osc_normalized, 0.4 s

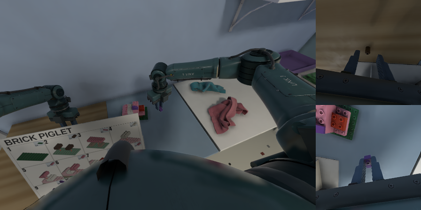R 484 -130 881, 0 0 -100, 41 -91 0, 14. L 502 325 817, -33 6 -94, -23 -97 2, 40. Base. Head -15 50. Camera 104 -20 1365, 62 -17 -77, -26 -97 0

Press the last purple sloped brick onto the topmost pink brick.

[0.182, 0.233, 0.044, -0.007, -0.001, 0.468, 0.99, 0.000, 0.000, 0.000, 0.000, 0.000, 0.000, 0.27, 0.000, 0.000, 0.000, 0.000, 0.000]
